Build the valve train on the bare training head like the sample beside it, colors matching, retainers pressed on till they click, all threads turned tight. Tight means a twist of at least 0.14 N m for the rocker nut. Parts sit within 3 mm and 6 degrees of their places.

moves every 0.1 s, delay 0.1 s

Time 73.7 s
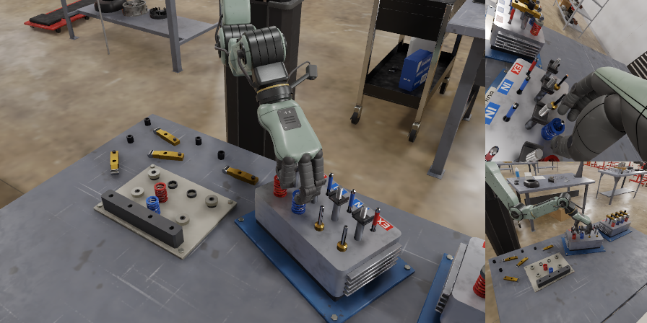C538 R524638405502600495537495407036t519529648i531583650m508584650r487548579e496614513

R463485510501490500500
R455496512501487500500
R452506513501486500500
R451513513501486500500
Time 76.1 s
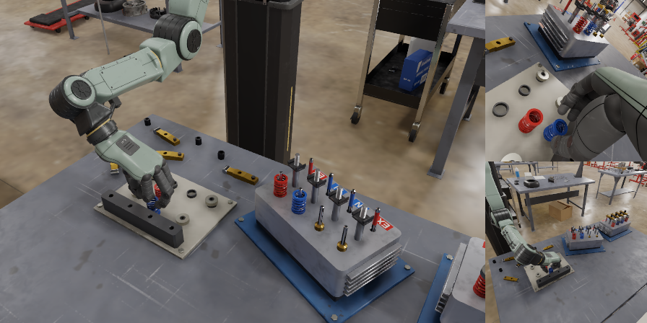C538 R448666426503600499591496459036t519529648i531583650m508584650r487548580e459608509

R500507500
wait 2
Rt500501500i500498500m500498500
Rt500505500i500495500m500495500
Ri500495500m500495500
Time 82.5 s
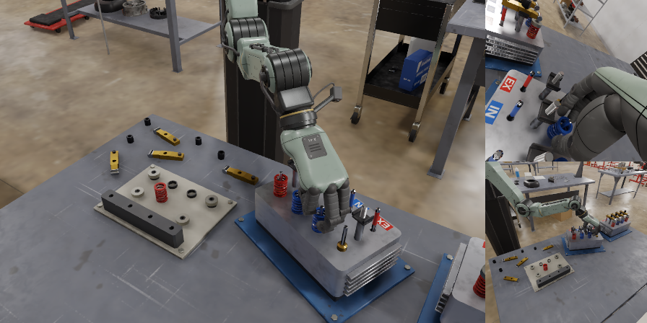C538 R535644392502600498535497406034t519528649i531582650m508582650r487550571e501607502

Rr500499505
R500498500
R499491501r500500502
R497483502
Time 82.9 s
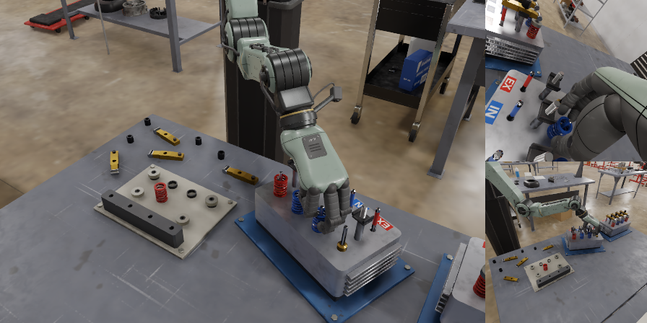C538 R535644392502600498535497406035t519529648i531583650m508583650r487548578e501607502

R490476505
R481473510
R469479517
R459489522
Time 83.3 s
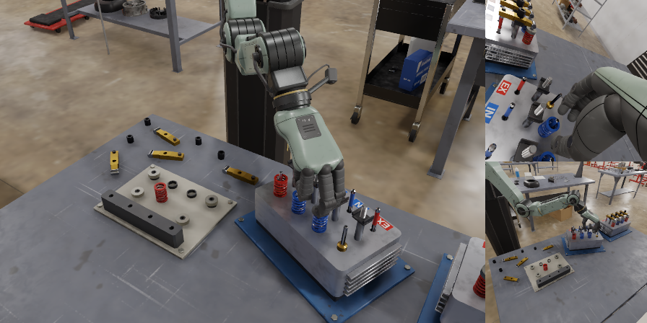C538 R531635394502600497535496406035t519529648i531583650m508583650r487548579e500607502

R455500525
R454508525
R454513525
R455516525
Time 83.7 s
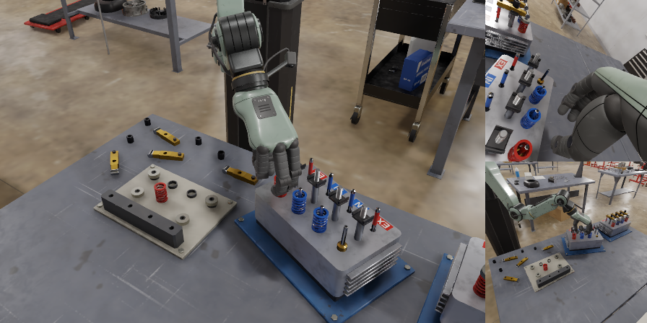C538 R512633404503600497535496406035t519529648i531583650m508583650r487548579e491613511

R456518524500500501500
R457519524
R457520524
R457520523
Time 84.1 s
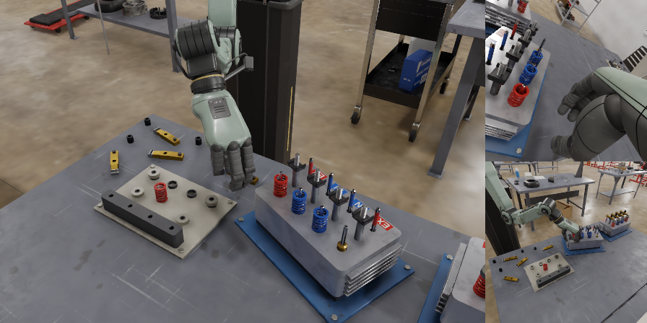C538 R492640415502600496535496406035t519529648i531583650m508583650r487548579e484619522

R458520523
R458521523
R458521523
R458521523
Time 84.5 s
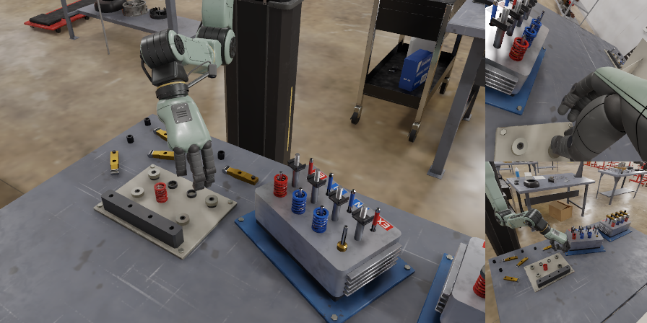C538 R473649426502600496535496406035t519529648i531583650m508583650r487548579e480622532

R460520522
R464519520500500501500
R472515515
R482512510
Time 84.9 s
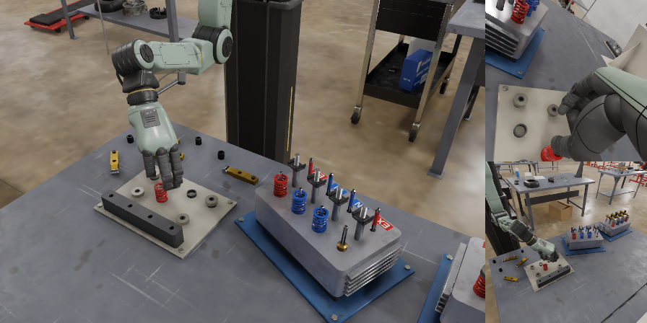C538 R456658436502600496535495406035t519529648i531583650m508583650r487548579e477624539

R492507504
R498502501
hold
hold
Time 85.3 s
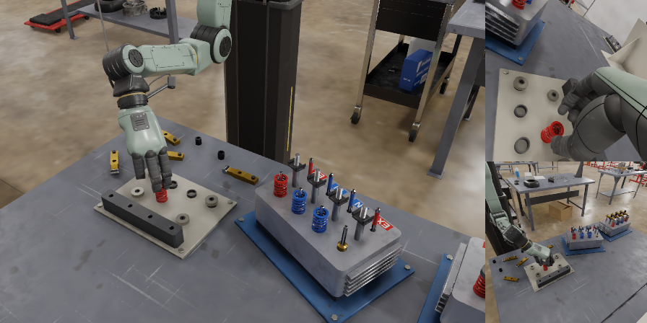C538 R451662438501600496535496406035t519529649i531583650m508583650r487548579e476624540

R500504500
R501508499
R501511500
R500511500
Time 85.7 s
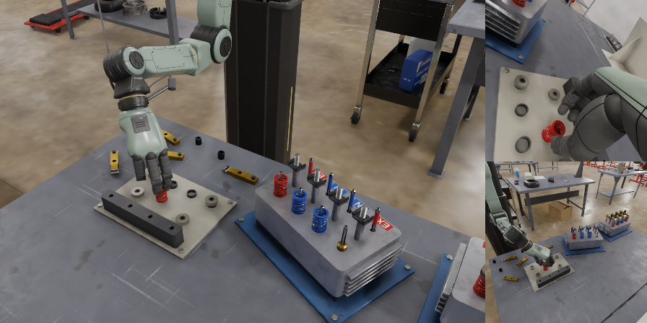C538 R451663438501600496535496406035t519529649i531583650m508583650r487548579e477624540

R500510500
R500508500
hold
hold
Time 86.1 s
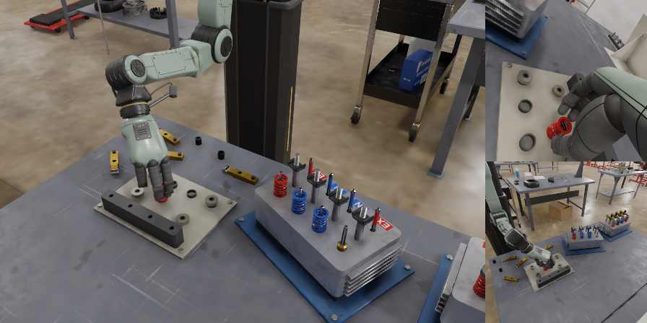C538 R451668438501600496535496406035t519529648i531583650m508583650r487548579e477624541

R500500500
hold
Rt500501500i500498500m500499500
Rt500505500i500494500m500495500
hold
Rt500504500i500494500m500495500
Rt500504500i500494500m500495500
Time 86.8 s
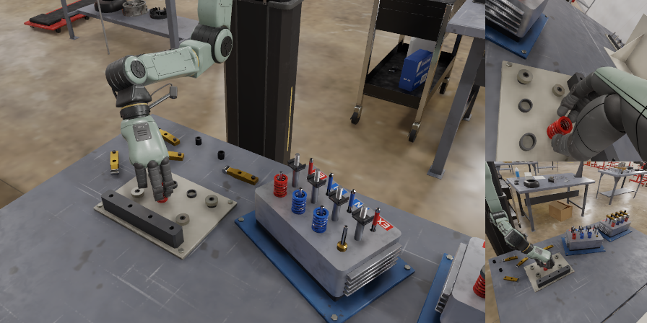C538 R451668438501600496535496406027t520532649i531578650m508579650r487548579e477624541

Ri500494500m500495500
Rt500501500i500499500m500495500
Rt500501499i499498499m500499499
Rt500507498i499496498m500498498r500500499
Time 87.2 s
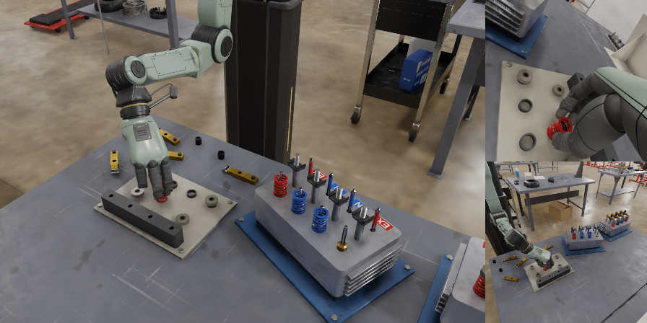C538 R451668438501600496535496406021t520534649i531574651m508575650r487548579e477624541

Rt501510497i499494498m500498498r500500496
R500498500t501510498
R501491500t501509498r500500496
R502481498m500497499r500500497
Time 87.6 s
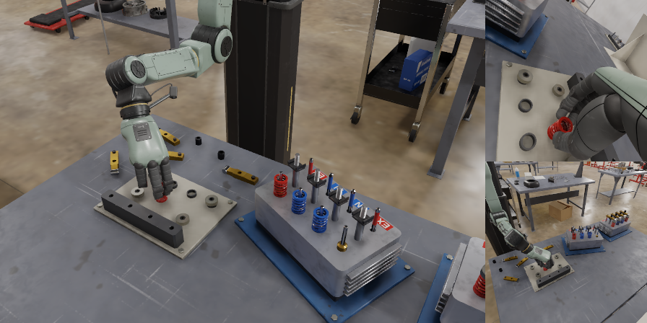C538 R451668438501600496535496406019t520535648i531573650m508574649r487548576e477624541

R508469494r500500497
R516461490r500501497
R525462485501500500500t501509498m500496499r500501497
R532466480t501511498i499494499r500501497
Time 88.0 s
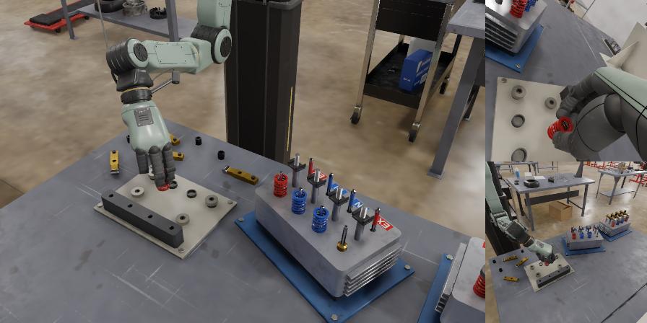C538 R455655436501600496535496406019t520535648i531573650m508575649r487548572e477624538

R538471476t501512497i499493498m500495498r500501497
R540476475m500495498
R541480474r500501498
R542482473r500502499
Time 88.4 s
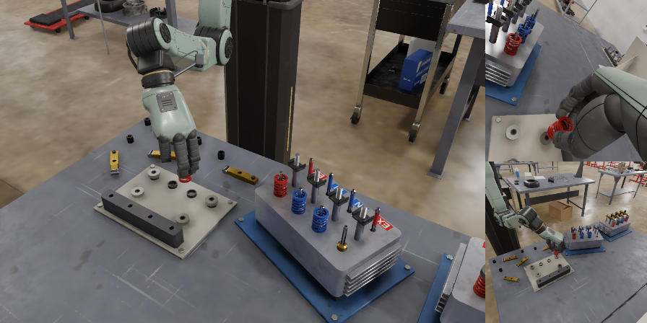C538 R471642426501600497535497406019t520536648i531573650m508574649r487550569e478621529

R544485473
R544488473
R544489473
R544490473
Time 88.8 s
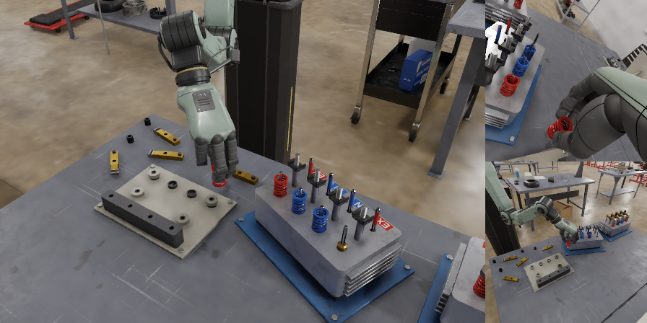C538 R490636413501600497535497406019t520536648i531573650m508574649r487552568e483617518

R544491472
R544491472
R544491472
R544492472
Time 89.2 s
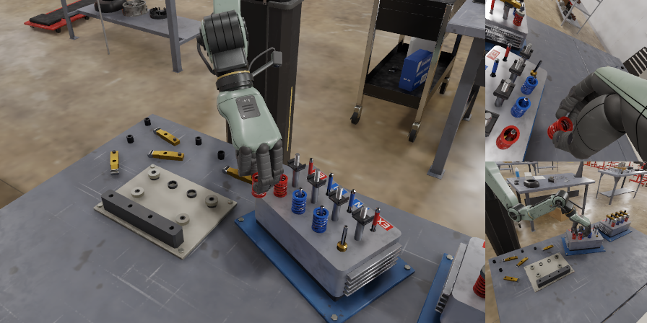C538 R510632401501600498535498406019t520536648i531573650m508574649r487552568e491611507

R544492473
R544493473
R542494473
R539496475
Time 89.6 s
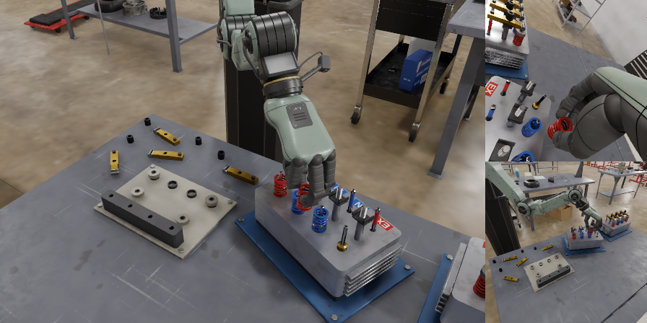C538 R529628388501600498535498406019t520536648i531573650m508574649r487552568e500602496

R529499481
R519502488
R508503494
hold
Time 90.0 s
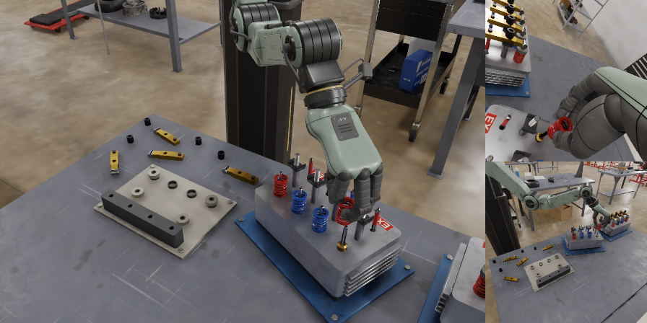C538 R543628380501600498535498406019t520536648i531573650m508574649r487552568e507594488

hold
hold
R500499500499500500500
hold
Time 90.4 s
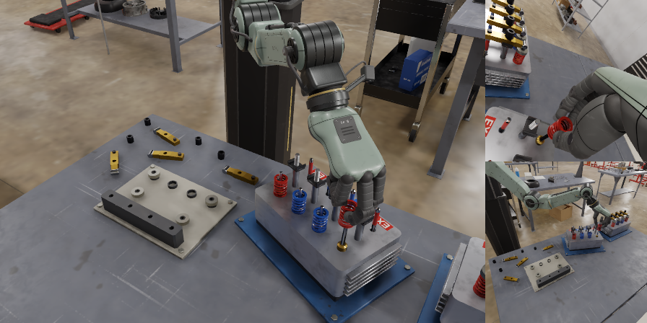C538 R543628379501600497535497406019t520536648i531573650m508574649r487552568e507594488

R500502501500500499500
R499506501
R499509500500500499500
R500511500
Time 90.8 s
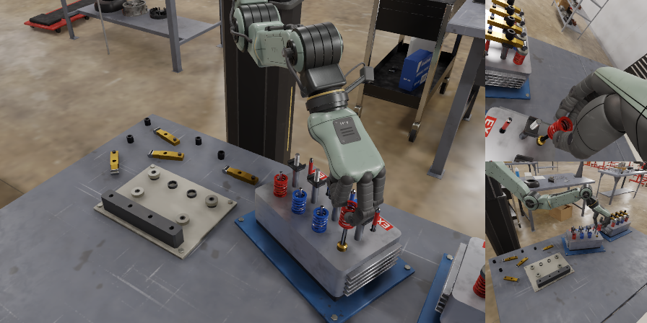C538 R544629379502600496535496406018t520536648i531573650m508574649r487552568e507594489

R500514500
R500520500
R500523501
R500521500
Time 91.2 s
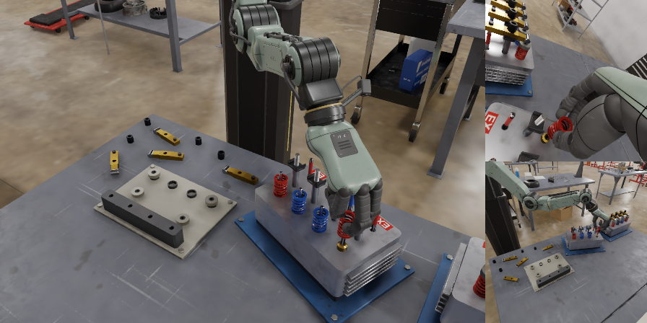C538 R544636379502600497535496406018t520536648i531573650m508574649r487552568e507595490

R500516500
R499512500
R500507500
hold
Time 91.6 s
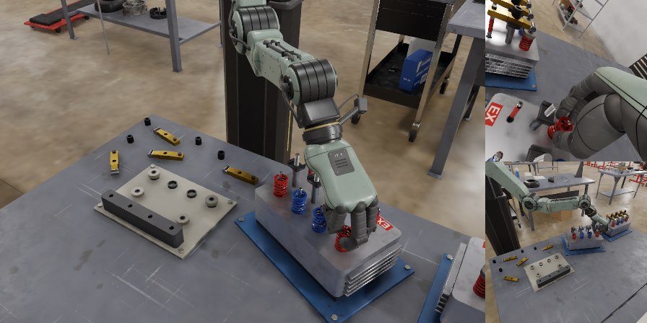C538 R544644379502600497535496406018t520536648i531573650m508574649r487552568e506597491

hold
hold
Rt500509498i499495499m500496499
Rt500503500i500498500m500499500
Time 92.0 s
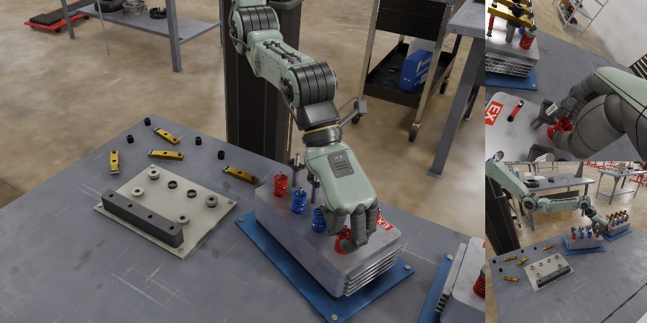C538 R544644379502600496535496406018t520536648i531573650m508574649r487552568e506597491

Rt500499500i500501500m500501500
hold
Rt500499499
Rt500499500i500501500m500501500
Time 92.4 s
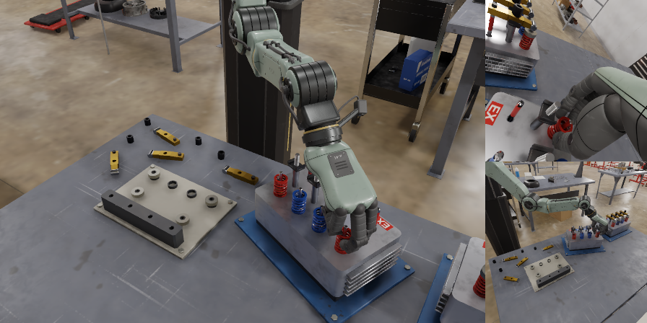C538 R544644379502600496535496406022t520534648i531574650m508576650r487552568e506597491

Rt500497500i500503500m500503500
Rt500493500i500509500m500508500r500499503
Rt500495500m500506500r500499506
Rt500498500r500499506
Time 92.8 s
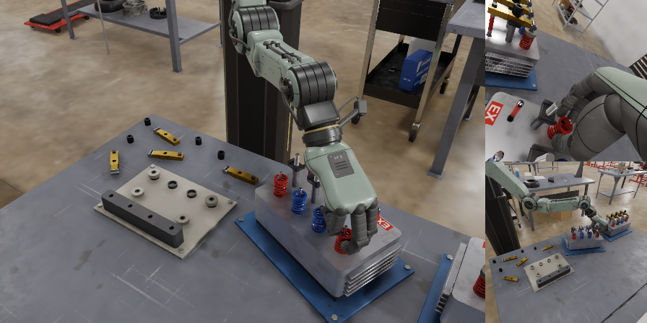C538 R544644379502600496535496406032t519530648i531580650m508581649r487551569e506597491

R499499500r500499506
R499494500r500498505
R500488500r500498505
R500481500
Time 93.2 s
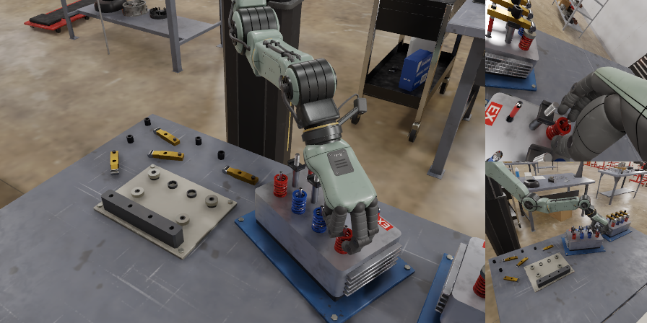C538 R543643379502600496535496406035t519529648i531583650m508583650r487549577e506597491

R500477501
R500479500
R500485500
R500492500
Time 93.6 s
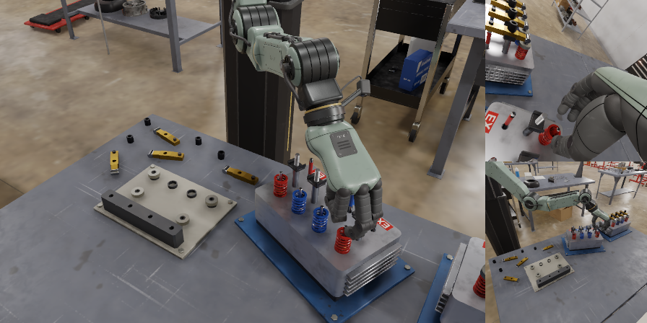C538 R544634379502600496535496406035t519529648i531584650m508583650r487548579e507596490

hold
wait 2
Rt500499501i499502501
Rt500490502i498512502m499492496
Rt500475502i496527502m498475474
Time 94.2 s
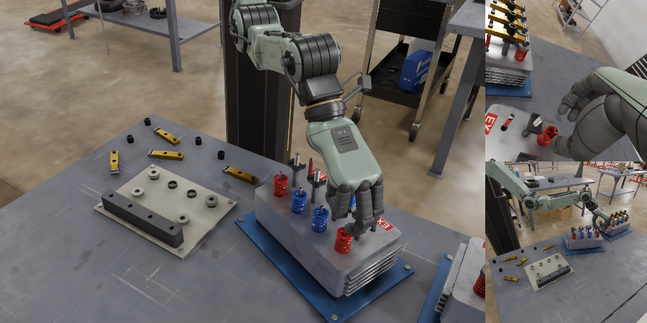C538 R544633379502600496535496406035t519529649i531584650m508583650r487548579e507595489

Rt500465500i492533499m499472455
Rt500468497i493529496m502482453
Ri492516496m502496470
Rm500497487
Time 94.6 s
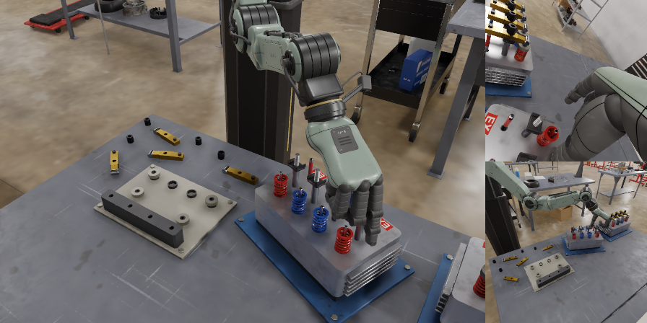C538 R544633379502600496535496406072t519495650i524619651m508554606r487548579e507595489

Rm500498492
Rm500499495
hold
hold
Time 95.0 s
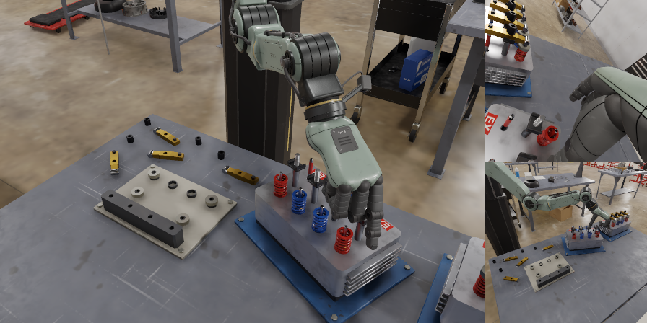C538 R544633379502600496535496406082t519487647i519625648m508552590r487548579e507595489

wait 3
R495496503500499500500t500507501i500492502
R488493507500497500500t500511501i500488502
R476496513500494500500t500513501i500486501
R466502519500491500500t500512500i500488500
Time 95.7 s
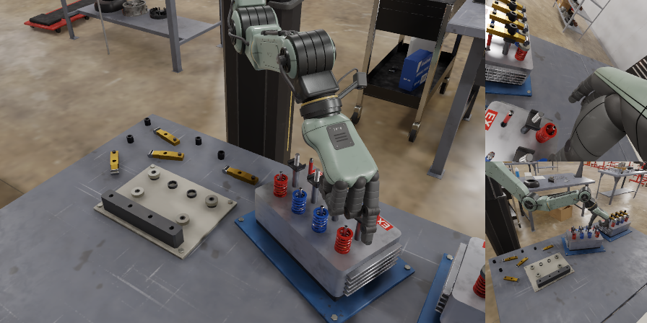C538 R541631381502600496537496407073t519494648i519618650m508553590r487548579e505596490

R459509523501490500500t500511500i500490500
R457512524501489500500t500510499i500490496
R456515524501489500500t500510494i500489490
R456516524501489501500t501511487i501489485
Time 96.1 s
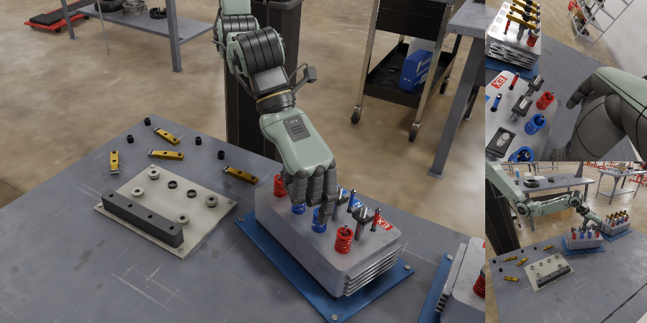C538 R525634390503600497550496413051t519508648i519603649m508553590r487548579e495604497

R457516524501489501500t502511483i502491485
R457517524501489500500t502506488i503491490
R456518524501489500500t501505492i501497495
R457518524501489501500t501507496i501497498
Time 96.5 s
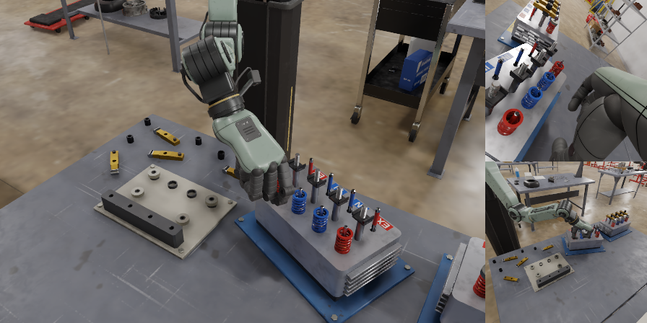C538 R506641401503600497564496423030t521522632i522589632m508553590r487548579e485610505

R458518524501489501500t500504498i500497500
R457519524501489501500
R457518524501489501500
R458518524502489501500t500503500i500499500
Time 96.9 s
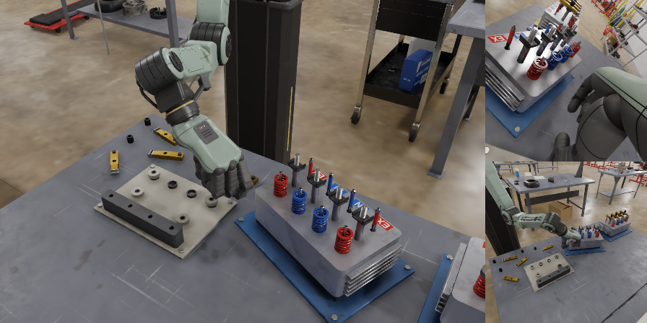C538 R487649412502600498576497435023t522526629i522585630m508553590r487548579e477613511

R458518523501489501500t500502499i500498499m500500499
R458518523501489501500t501500500i500499500m500499500
R458519524501490501500t500499500m500499500
R458518523501490501500t500501500m500500501
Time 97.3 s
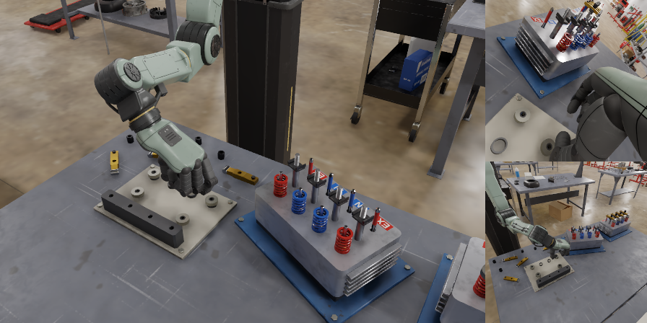C538 R468657423501600499586498449020t522528629i523583630m508552589r487548579e470613514

R459519523501489501500
R459519523501489501500
R460518522501490501500
R464517520500491501500
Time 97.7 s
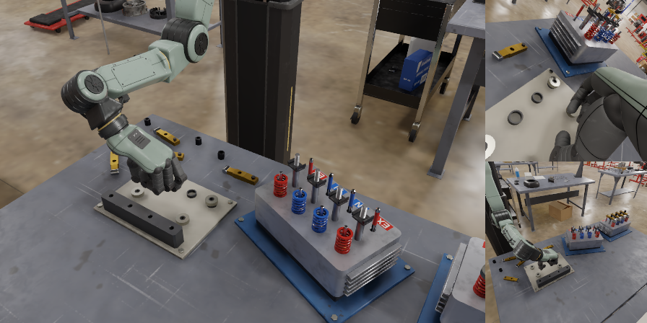C538 R449666434501600499593499464019t522529629i523583630m508552590r487548579e461611515

R473514515500493501500
R482510510501496501500
R492505505501498501500
R498501501
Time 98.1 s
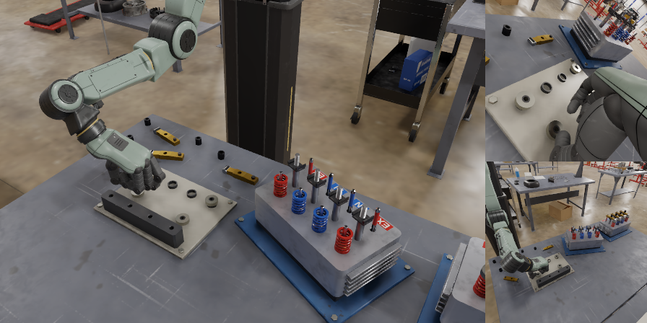C538 R437672441501600499597499474019t522529629i523583630m508552590r487548579e455609514

hold
hold
R501506500
R501512500500500501500
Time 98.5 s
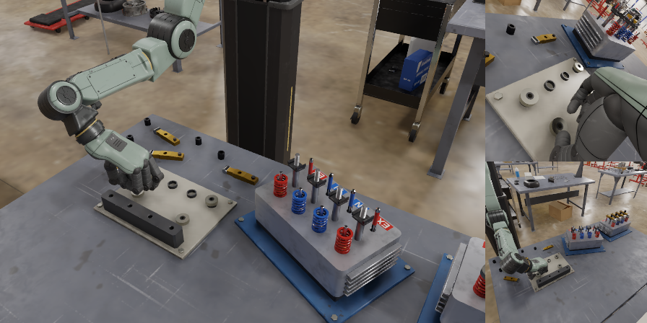C538 R436673441500600500597500475019t522529629i523583630m508552590r487548579e455609514

R500513500
R500511500
R500506500
R500502500
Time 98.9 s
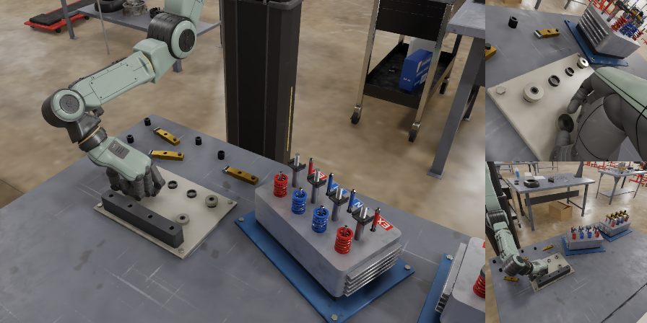C538 R436678441500600500597500475019t522529629i523583630m508552590r487548579e455608513

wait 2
Rt500501500i500498500
Rt500505500i501495500
hold
Ri501495500
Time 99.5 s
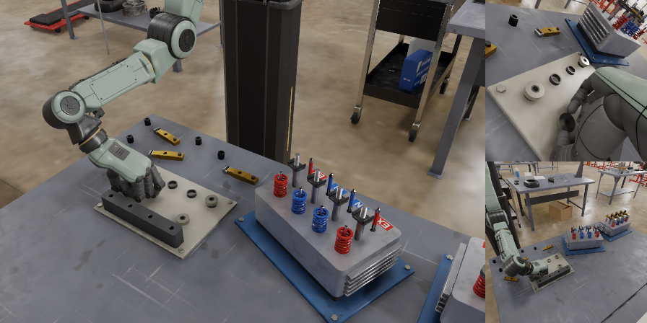C538 R436679441499600500597501475017t522530629i523581631m508552590r487548579e455608513

Rt500502500i500495500
Rt500497500i500499500m500500499
Rt500500499i500498499m500500498r500500499
Rt501503498i501497497m500499496r500500496
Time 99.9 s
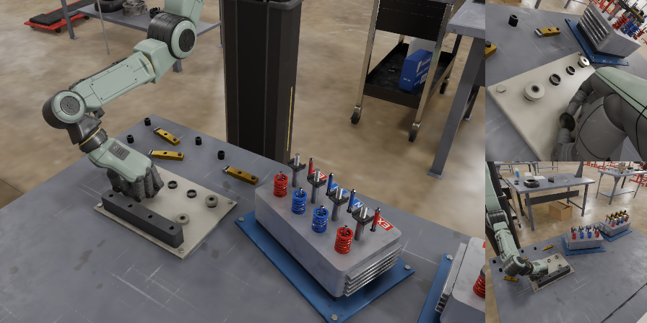C538 R436678441499600500597501475014t522532629i523577631m508552590r487548579e455608513

R500499500t501505498i501496498
R504494498501502500500t501506498i501494498m500500496r500500496
R510489497500504500500t500505499m500500496r500500497
R521484494500508500500m500500496r500500497
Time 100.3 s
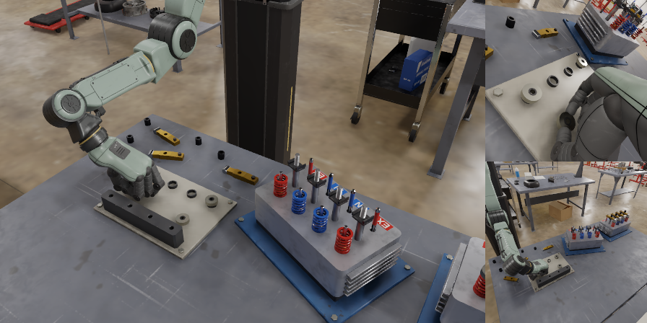C538 R438677440499600500596501473011t523534628i524576630m508552585r487549575e455609514

R532480491500513500500m500500496r500501497
R540477488500516500500m500500496r500501497
R544476487500517499500
R545476486500517499500m500500496r500501497
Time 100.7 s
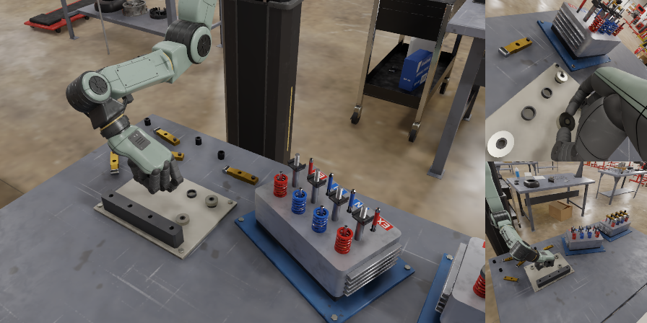C538 R452667436499600501589501454011t523534629i524576630m508552580r487549571e464615519

R544476486500518500500
R544477487499518500500
R545477487499518499500m500502499r499501498
R545477487499518499500
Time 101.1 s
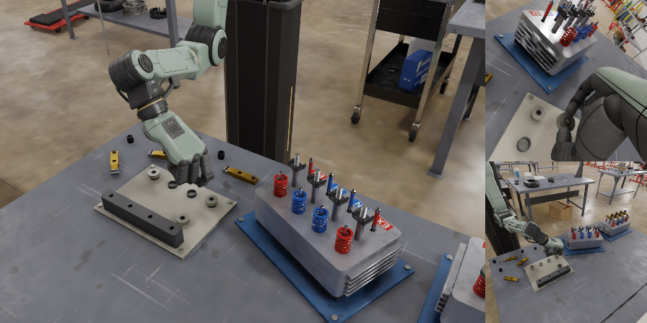C538 R472657430499600500573501431011t523534629i524576630m508552577r487550568e474619525

R545476486500518499500
R545477487500518499500
R545477486499518499500
R545478486499518500500
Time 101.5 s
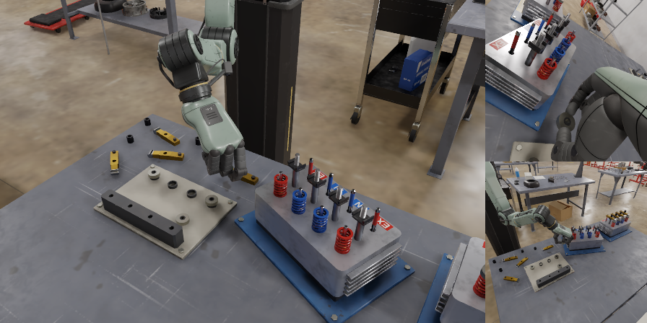C538 R492647424499600501551501414012t523534629i524576630m508554576r486551567e483621526

R545479487500518500500
R543483487500517499500
R538488489499515499500
R526496492499511500500
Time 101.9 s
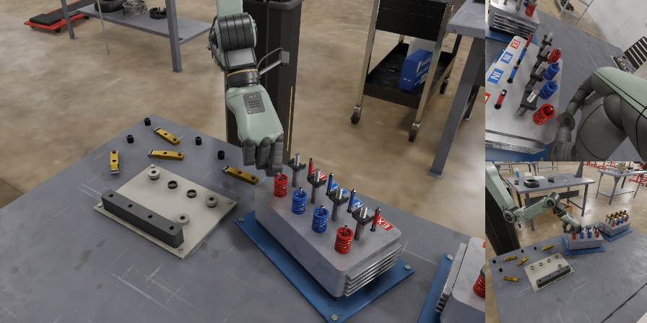C538 R512638417500600501526501403012t523534629i524576630m508554576r486551567e491619522

R515503495500506500500
R507504498
hold
R499501501499500500500
